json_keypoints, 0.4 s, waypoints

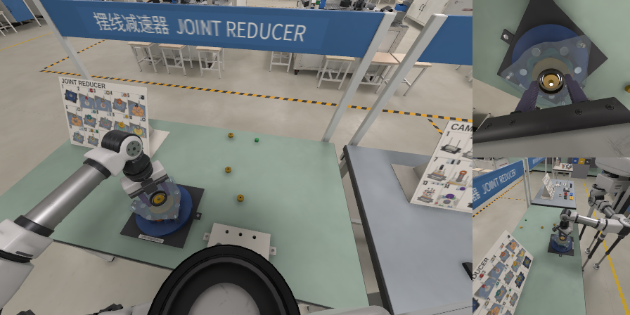R 572 197 892, -7 -5 -100, 50 -87 1, 53. Base. Head -9 49. Camera 247 -12 1416, 65 -10 -75, -15 -99 0
{"arm": {"points": [580.1, 202.7, 1011.4, 554.1, 228.3, 891.5, 590.4, 165.5, 892.2]}, "base": [0.0, 0.0, 0.000], "head": [-0.149, 0.849]}

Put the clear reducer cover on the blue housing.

{"arm": {"points": [576.0, 201.1, 1008.7, 555.3, 223.8, 888.5, 586.6, 169.6, 889.2]}, "base": [-0.1, 0.0, 0.000]}
